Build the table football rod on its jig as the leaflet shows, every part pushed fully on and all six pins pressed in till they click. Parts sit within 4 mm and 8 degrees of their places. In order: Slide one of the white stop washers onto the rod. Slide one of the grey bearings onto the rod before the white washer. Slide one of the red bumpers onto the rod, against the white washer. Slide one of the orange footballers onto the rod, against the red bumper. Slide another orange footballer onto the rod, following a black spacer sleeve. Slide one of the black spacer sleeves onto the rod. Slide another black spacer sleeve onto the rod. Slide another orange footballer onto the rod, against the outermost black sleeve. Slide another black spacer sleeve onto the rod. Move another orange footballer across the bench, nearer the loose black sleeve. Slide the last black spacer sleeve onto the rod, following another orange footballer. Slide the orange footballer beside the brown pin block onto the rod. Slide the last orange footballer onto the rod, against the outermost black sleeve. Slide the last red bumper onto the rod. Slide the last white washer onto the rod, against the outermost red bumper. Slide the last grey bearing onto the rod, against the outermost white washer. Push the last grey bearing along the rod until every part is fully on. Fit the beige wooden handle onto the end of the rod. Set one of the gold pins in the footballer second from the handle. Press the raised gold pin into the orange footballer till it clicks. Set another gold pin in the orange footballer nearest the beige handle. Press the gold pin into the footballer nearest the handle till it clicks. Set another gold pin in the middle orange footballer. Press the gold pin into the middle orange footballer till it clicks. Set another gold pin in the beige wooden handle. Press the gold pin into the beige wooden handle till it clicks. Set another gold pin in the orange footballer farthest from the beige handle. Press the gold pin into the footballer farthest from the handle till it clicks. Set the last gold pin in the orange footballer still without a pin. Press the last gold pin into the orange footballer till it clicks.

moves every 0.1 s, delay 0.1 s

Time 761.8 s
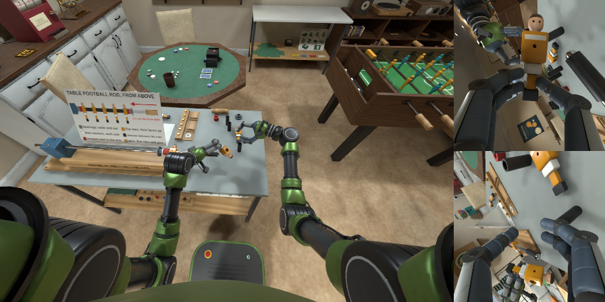C555 R522663391427563526552577462032t500475645i512524646m488525647e564649284 L491654362568525569451586518015t500518645i512484646m488486646e448659242

R526514523507492481500 L507524464488492488500
R517510515504494488500 L505517475492495492500
R509505507 L503509486
R504502502500499497500
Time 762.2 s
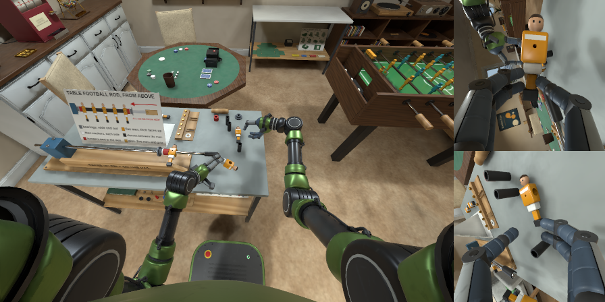C555 R532668400440575527571566476032t500475645i512524646m488525647e566642295 L493662348564524573465594500015t500518645i512484646m488486646e444657227

hold
R500499499
hold
hold
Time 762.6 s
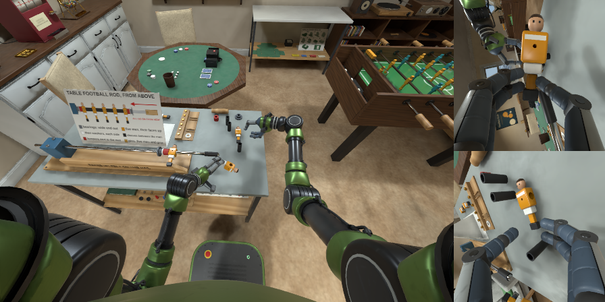C555 R533669401442577527573564476032t500475645i512524646m488525647e567642296 L494663347564524573467594498015t500518645i512484646m488486646e443656226

hold
L500499500
hold
hold
L500500499
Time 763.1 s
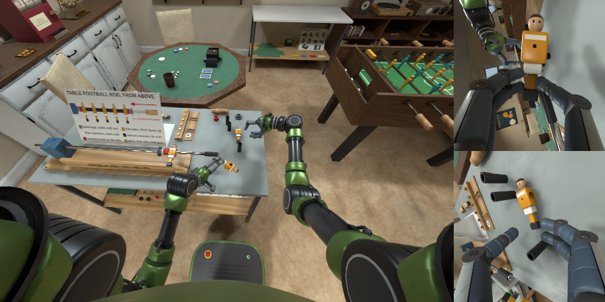C555 R533669401442577527573564476032t500475645i512524646m488525647e567642296 L494663347564524573467594498015t500518645i512484646m488486646e443656226

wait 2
B500504500
B500516500
B501533500
B501546500
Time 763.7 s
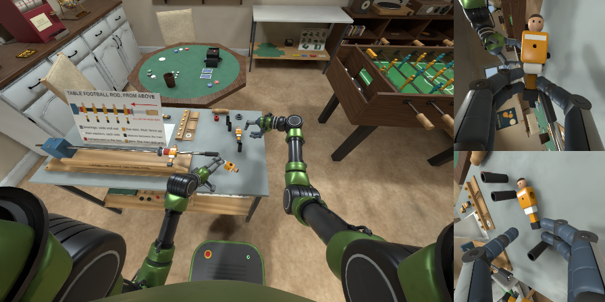C555 R532669401442577527573564476032t500475645i512524646m488525647e565642296 L493663347564524573466594498015t500518645i512484646m488486646e441656226

B501552500
B500549500
B500539500
B500521500
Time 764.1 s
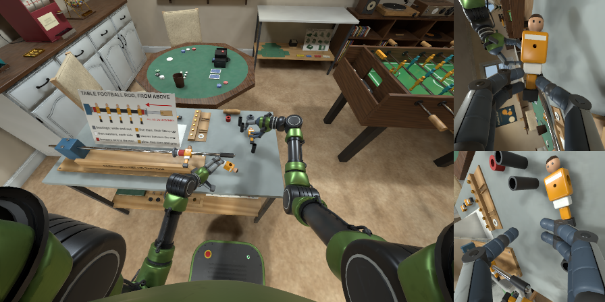C555 R533669401442577527574563476032t500475645i512524646m488525647e568642296 L494664347564524573467594498015t500518645i512484646m488486646e445656226

hold
hold
hold
hold
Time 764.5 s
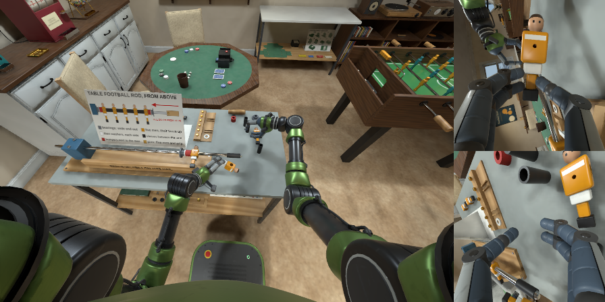C555 R534669401442577527573564476032t500475645i512524646m488525647e567642296 L495663347564524573467594498015t500518645i512484646m488486646e443656226

Lt500488496i500514494
hold
hold
hold
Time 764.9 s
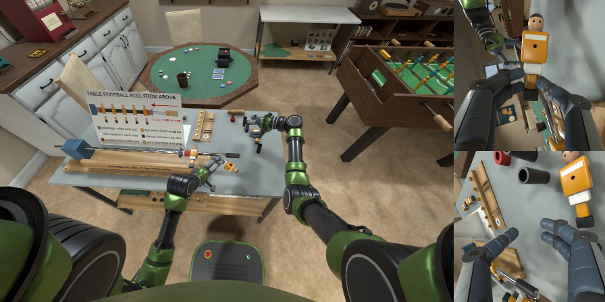C555 R533669401442577527573564476032t500475645i512524646m488525647e567642296 L494663347564524573467594498015t500518645i512485645m488487646e444656226

hold
R500498501502500499500 L503500498497497497500
R499496503504500497500 L507501498494494493500
R498494507507499494500 L513502496489489487500
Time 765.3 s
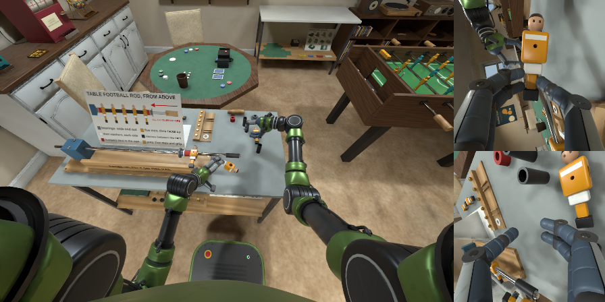C555 R533669401442577527573564476032t500475645i512524646m488525647e566642296 L494663347564524573467594498015t500518645i512485645m488487646e443656226

R498492511510499491500 L519503495485484482500
R497490516514498489500 L524504494480479477500
R496489519516498487500 L528505494476474474500
R496489522517497486500 L530504495473472472500
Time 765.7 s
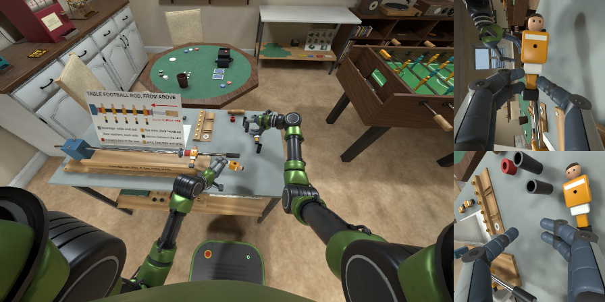C555 R533667405448578534579559484032t500475645i512524646m488525647e566641297 L500664346555525579487597479015t500518645i512485645m488487646e441657228

R497490523517497484500 L530502495471470472500t500487495i500512495
R497491525517496484500 L528500495470470473500
R497493525517496483500 L526498496469469474500
R498495525516496483500 L522496496469469474500
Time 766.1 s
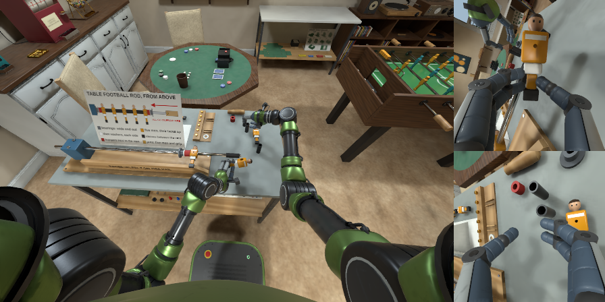C555 R532664413461578548589546497032t500475645i512524646m488525647e563639300 L509666345536537586529583452015t500518645i512485645m488487646e441658235

R498498525515496483500 L519495496469470474500
R498501525514495482500 L514493496469472472500
R498506525513495482500 L511492497469475470500
R497508524512494482500 L509491502467480468500
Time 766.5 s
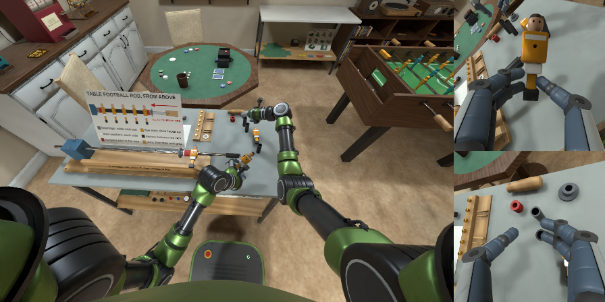C555 R531663422473575561596527509032t500475645i512524646m488525647e561636304 L516665344521558579569548446015t500518645i512485645m488487646e447659244

R497511522510494483500 L509491507465484469500
R497510518507495486500 L516493513462485478500
R497509513504496489500 L523495515461484489500
R499505508502497493500 L527502513466479502500
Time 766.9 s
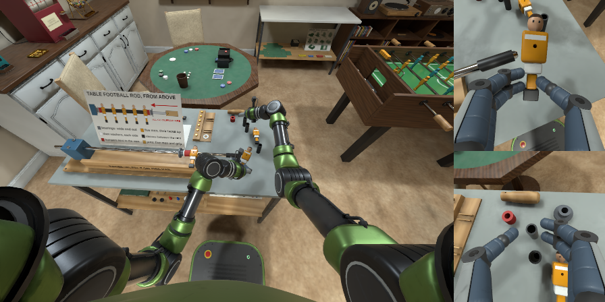C555 R531667430483571568598506518032t500475645i512524646m488525647e559631309 L520663345529577557589499454015t500518645i512485645m488487646e452659253

R500502503 L525509507474474511500
L518513501484474514500
L511512498491478512500
L504507498496486507500
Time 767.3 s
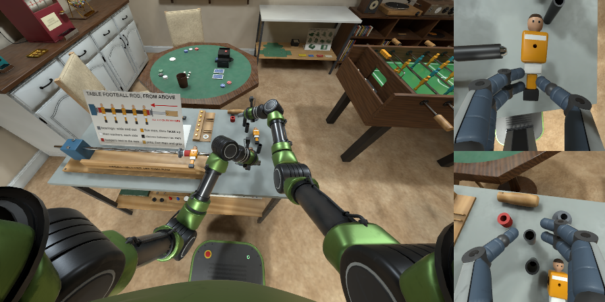C555 R530668432485571569598500521032t500475645i512524646m488525647e557629310 L527666348512594533598494482015t500518645i512485645m488487646e462656269

L501503499
hold
hold
R500499499 L500499499501500500500
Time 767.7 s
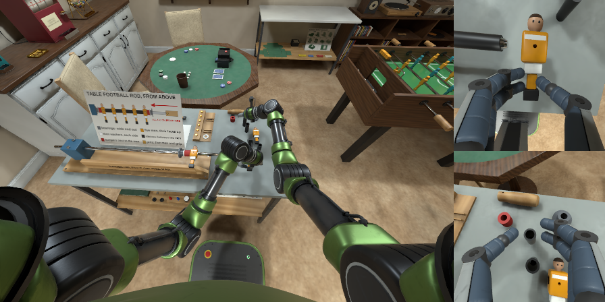C555 R530668432485571569598500521032t500475645i512524646m488525647e558629311 L528668348502595530600500494015t500518645i512485645m488487646e465655270

L500499499
hold
hold
hold
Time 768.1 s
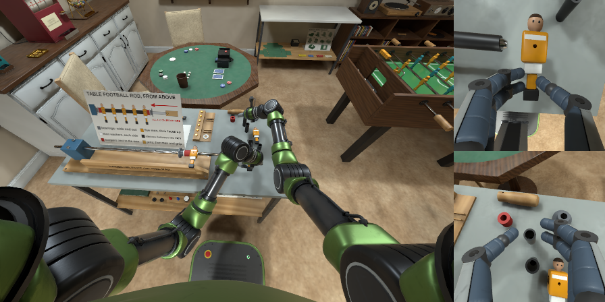C555 R530668432485571569598500521032t500475645i512524646m488525647e558629311 L528668348502595531600500494015t500518645i512485645m488487646e465655270

hold
L498500499
hold
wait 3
R499506499 L491499501500501499500
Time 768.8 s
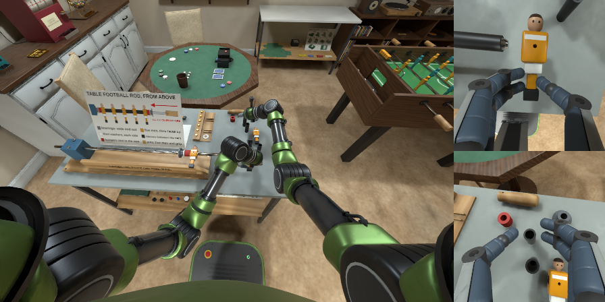C555 R530668432485571569598500521032t500475645i512524646m488525647e558629311 L528668348502595531600500494015t500518645i512485645m488487646e465655270

R498514499 L484499501500501497500
R497524499 L480499502
R498528500 L482499501
R499526499 L484499500
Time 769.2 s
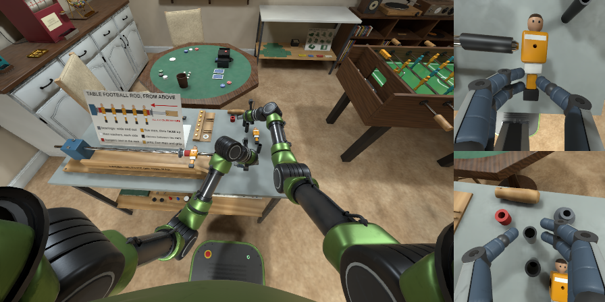C555 R530674433485571569598500521032t500475645i512524646m488525647e557629311 L524668349505595530600497493015t500518645i512485645m488487646e463656269

R500521499501501500500 L484500500
L480500500
R500505498 L473499501
R499500499500500500500 L461499501
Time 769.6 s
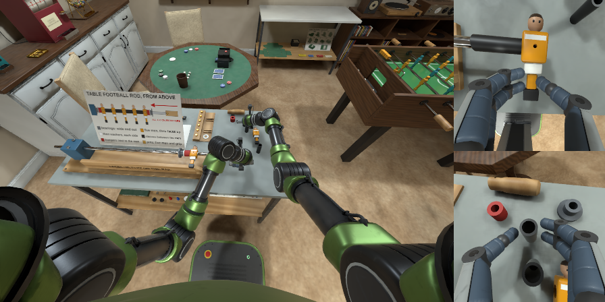C555 R530681433486571569598500520032t500475645i512524646m488525647e557628312 L518668349505595530600497493015t500518645i512485645m488487646e460656267

L450499502
L441500502
L436499503
L433499503
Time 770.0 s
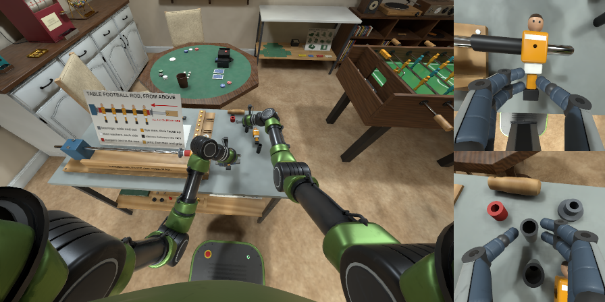C555 R530681433486571569598500520032t500475645i512524646m488525647e557628312 L501668350505595530600497493015t500518645i512485645m488487646e455658264

L433499503
L433499503
L435500503
L442500502
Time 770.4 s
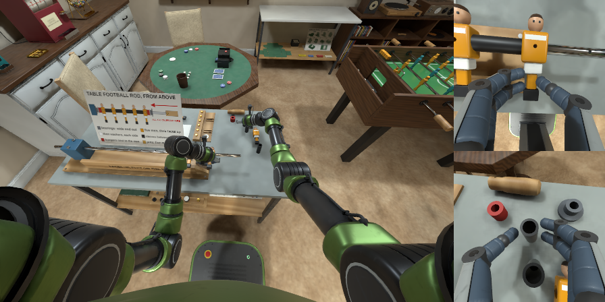C555 R530681433486571569598500520032t500475645i512524646m488525647e557628312 L478668351506595531600496493015t500518645i512485645m488487646e451658261

L453500501
L465499501
L473499500
L483499500
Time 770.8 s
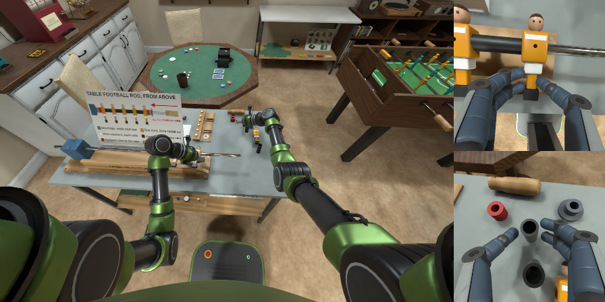C555 R530681433486571569598500520032t500475645i512524646m488525647e557628312 L463668352506595531600496493015t500518645i512485645m488487646e448658261

L492499499
hold
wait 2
Rt500504501i500496501m500495500 Lt500493498i500506498m500505498
Lt500501500i500501500m500501500
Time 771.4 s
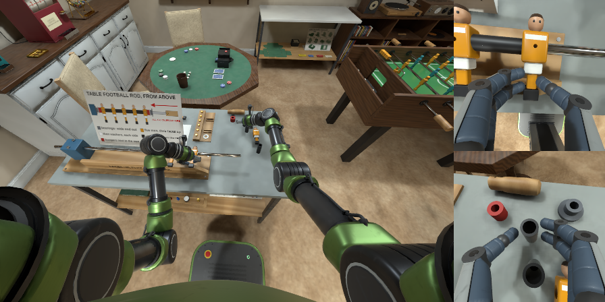C555 R530681433486571569598500520032t500475645i512524646m488525647e557628312 L460668352505595530600497493015t500518645i512485645m488487646e448658261

Rt500505500i500495500m500495500 Lt500501500i500499500m500499500
Rt500506500i500494500m500495500 Lt500502500i500497500m500497500
Rt500506500i500494500m500495500 Lt500503500i500496500m500496500
Rt500506500i500495500m500495500 Lt500506500i500494500m500491500
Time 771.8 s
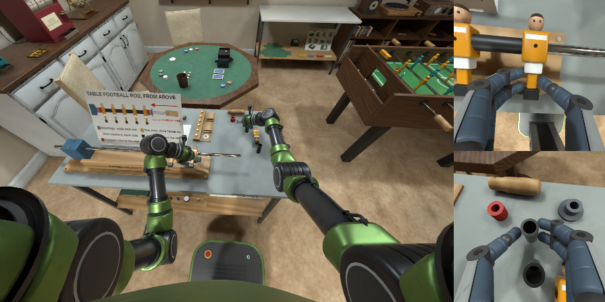C555 R530681433486571569598500520021t500481646i512519647m488519647e557628312 L460668352505595530600497493019t500521645i512483646m488485646e448658261

Rt500501500m500499500 Lt500504500i500494501
Rt500507497i500495498m500495498
Rt500513494i500490496m500490496 Lt500501500i500497501m500497501
Rt500518492i500487495m500487495
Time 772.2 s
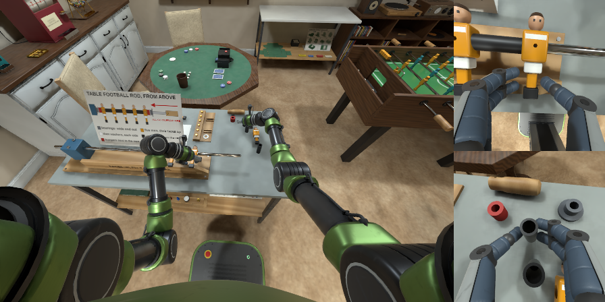C555 R530681433486571569598500520017t500483646i512516647m488517647e557628312 L460668352505595530600497493031t500525645i512477646m488477646e448658261

R501496498t500516493m500487495 L500498499m500498501
R500491498i500487495m500486495 L500495500
R500482497501501502500 L501488501m500498500
R500471495503503506500 L503480503502500501500
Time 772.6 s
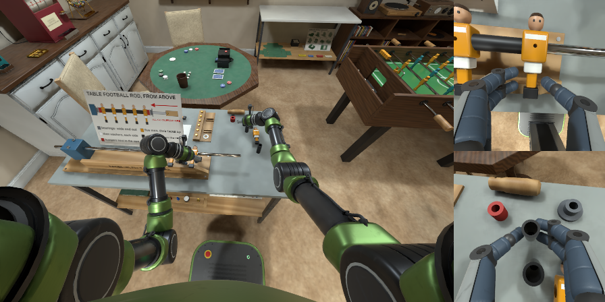C555 R530680433486571569598500520014t500485645i512516647m488517647e557628312 L460667352505595530600497493033t500526645i512476647m488476647e448658262

R501458487506506514500 L511475509503499502500
R502446474508510525500 L522473518505498504500
R504443457507512534500 L532478527505497504500
R507450441503512541500 L539487533503497504500
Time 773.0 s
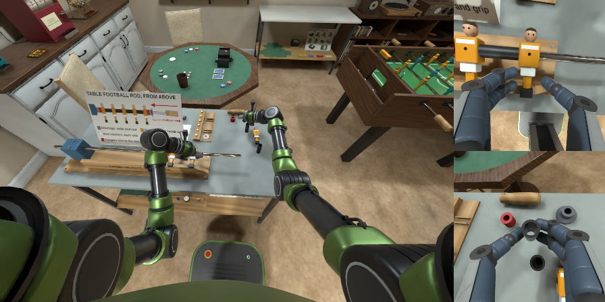C555 R530668429481565574598512514014t500485645i512516647m488517647e559635304 L463660355503594533600499494034t500526645i512476647m488475647e448657267

R509465429497510544500 L541498535502497504500
R510480423491508545500 L543506535501497503500
R509494420487506545500 L543511534500498503500
R508505419483505544500 L543514533500498503500
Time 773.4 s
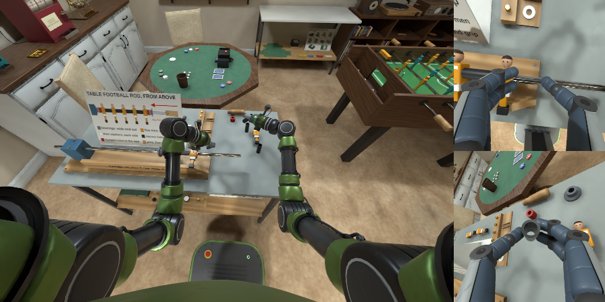C555 R532654408463553576582557501014t500485645i512516647m488517647e562651281 L475658367497594535600505498034t500526645i512476647m488475647e452654277

R508516421480504544500 L543516532500497503500
R507524423477503544500 L543517531500497503500
R506531429475503543500 L543518529500497504500
R505534437475503540500 L541517527500497504500
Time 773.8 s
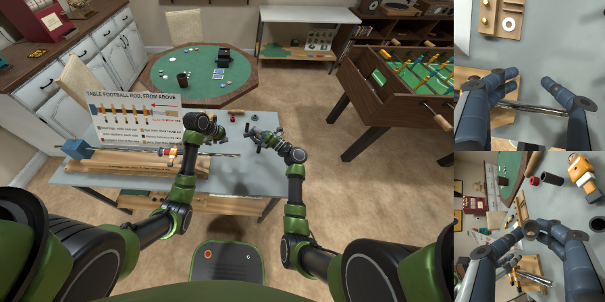C555 R534657382442545568545587481014t500485645i512516647m488517647e561658256 L490663378492594534600508501034t500526645i512476647m488475647e458651286

R504533449478503535500 L536516522
R503528462482502528500 L528512518501498502500
R501519475488501519500 L518509512
R500510487 L509504506501499501500
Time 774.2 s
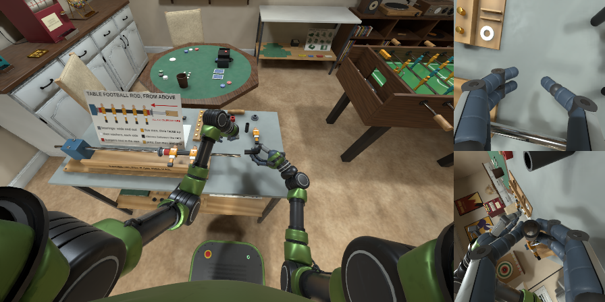C555 R536668363427534559505589455014t500485645i512516647m488517647e558659238 L502669387487593533599513504034t500526645i512476647m488475647e465647292

hold
hold
R500499499500500500500 L499500499500500500500
hold
R499499499
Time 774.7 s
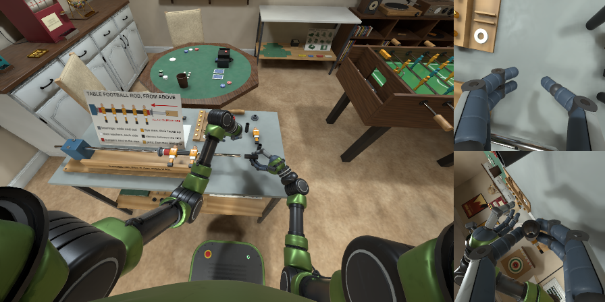C555 R536670360424530558497587450014t500485645i512516647m488517647e558659235 L505670389486593534599514505034t500526645i512476647m488475647e466646293

R493499501499501497500
R486498502499501494500
R483498502499501494500
R483498501
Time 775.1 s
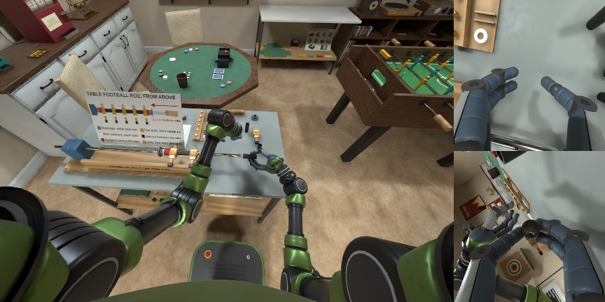C555 R534670361426534558500586450014t500485645i512516647m488517647e558659235 L505670389486593534599514505034t500526645i512476647m488475647e466646293

R484499500t500514494i500486494m500486494
R483500500
R479500500
R474499500
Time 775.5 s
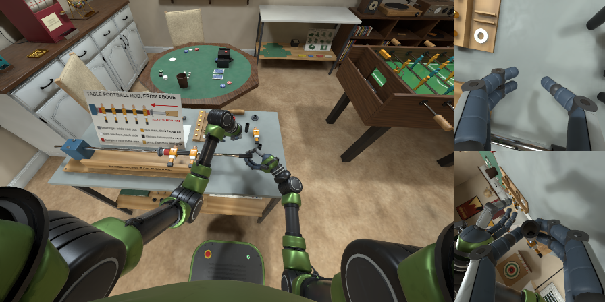C555 R528670361427535558501586449014t500484645i512515646m488516646e558659234 L505670389486593534599514505034t500526645i512476647m488475647e466646293

R470499501
R468499501
R471499501
R475499501 L500499499
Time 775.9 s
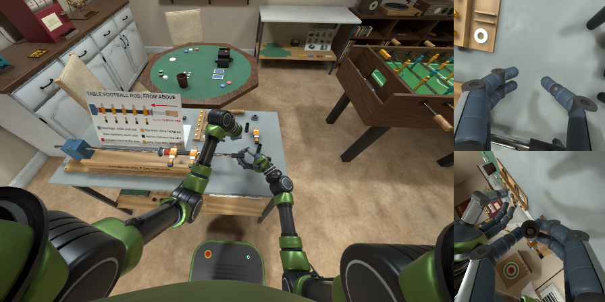C555 R518670362427535558501586449014t500484645i512515646m488516646e559659234 L505670389486593534599514505034t500526645i512476647m488475647e466646293

R484499500
hold
hold
hold
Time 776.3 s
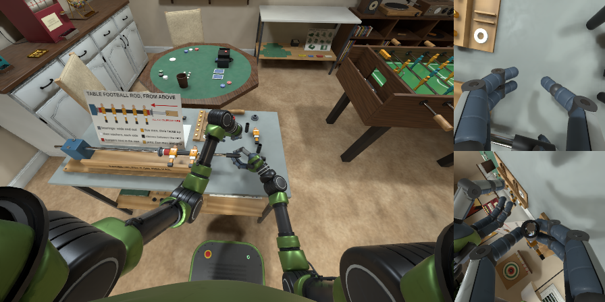C555 R513670362427535558501586449014t500484645i512515646m488516646e560659234 L505670389486593534599514505034t500526645i512476647m488475647e466646293

Rt500511496i500490496m500490496
Rt500504499i500497499m500497499
Rt500499500i500501500m500501500
Rt500498500i500502500m500502500
Rt500497500i500503500m500503500
Rt500496500i500503500m500504500
Rt500493500i500506500m500506500
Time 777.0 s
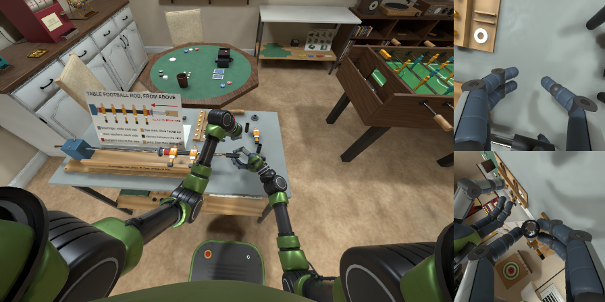C555 R513670362427535558501586449021t500481645i512519647m488519647e560659234 L505670389486593534599514505034t500526645i512476647m488475647e466646293

Rm500504500
Rt500496500
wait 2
R503499499 L504500501
R508499499 L509501502
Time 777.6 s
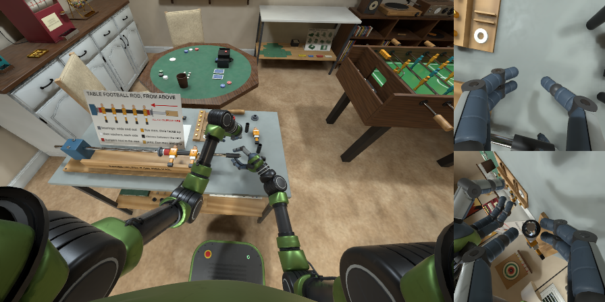C555 R513670362427535558501586449032t500475645i512524647m488524647e560659234 L505670389486593534599514505034t500526645i512476647m488475647e466646293

R515499498 L518502505
R521500498 L526503507
R528500497 L534504510
R534499498500500499500 L541506512
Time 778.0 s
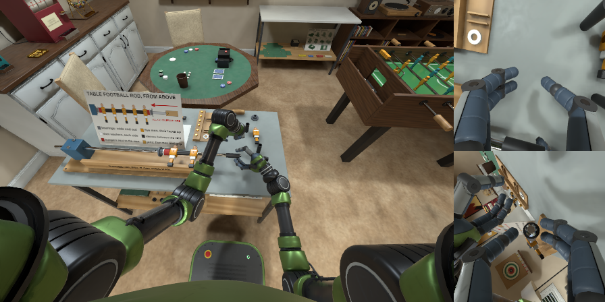C555 R517670361427535558501586449032t500475645i512524647m488524647e559659234 L510671391485593534599514505034t500526645i512476647m488475647e469644295

R542499501501497493500 L544506513
R549498505501493486500 L546506513
R559497509499490478500 L546506513500500499500
R568497512497489473500 L545506513
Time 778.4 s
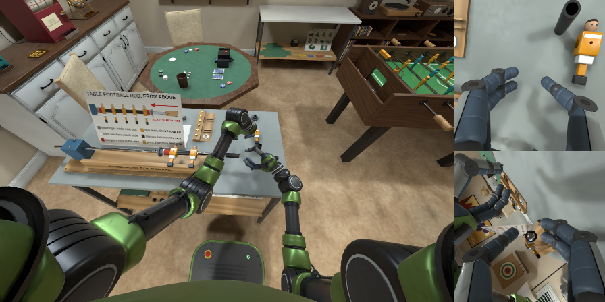C555 R530670362427539556508587451032t500475645i512524647m488524647e558659236 L524673395485593533599514505034t500526645i512476647m488475647e476638301

R573496513496489470500 L543505512
R575496514495490468500 L539504510
R571495513494491469500 L532503508
R565495512494492471500 L524502505
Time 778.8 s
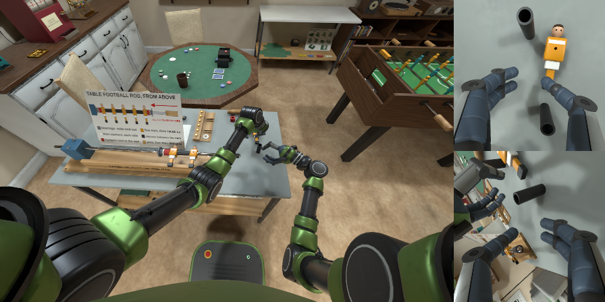C555 R554670366437563546541577451033t500475645i512524647m488524647e563658252 L539676400485593533599514505034t500526645i512476647m488475647e485629307

R553495509494493476500 L514501503
R540495507496494481500
R523496504497496488500 L501499499
hold
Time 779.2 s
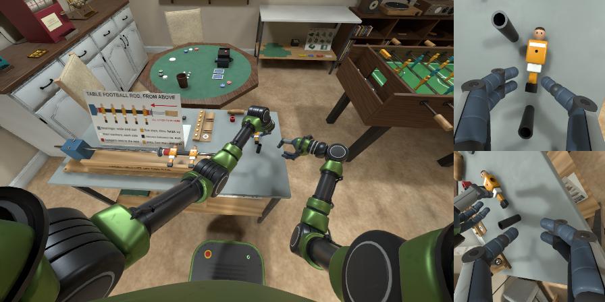C555 R574669370455581537566558452033t500475645i512524647m488524647e571655266 L545677401486593533599513505034t500526645i512476647m488475647e488624309

hold
hold
hold
hold
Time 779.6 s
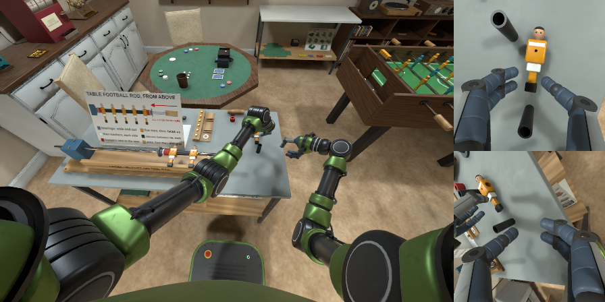C555 R577669370459584535569554452033t500475645i512524647m488524647e573654268 L545677401486593533599513505034t500526645i512476647m488475647e488624309

hold
hold
R498500500
hold
hold
R498499499
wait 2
L499506499501501500500
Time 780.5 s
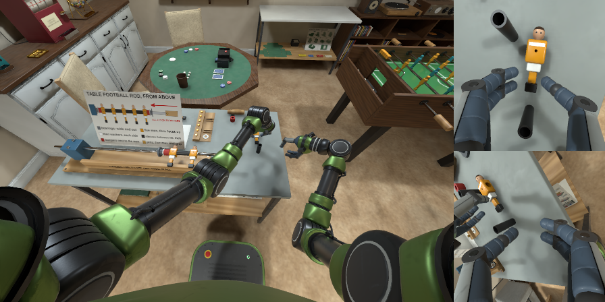C555 R576669370459584535569554452033t500475645i512524647m488524647e573654268 L545677401486593533599513505034t500526645i512476647m488475647e488624309

L498513499
L498520499
L499520500
L499517499
